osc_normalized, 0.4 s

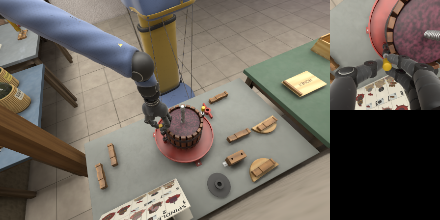R 713 -414 968, 8 -2 -100, 61 79 4, 5, tips 0 -15 176, 15 14 177, -15 12 177. Base. Camera 1077 -493 1631, -54 18 -82, 47 88 -11

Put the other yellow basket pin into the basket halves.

[-0.002, 0.003, -0.052, 0.000, 0.000, 0.000, 1.00, 0.000, -0.082, 0.039, 0.000, 0.080, 0.041, 0.000, 0.051, 0.020, 0.000, 0.000, 0.000]
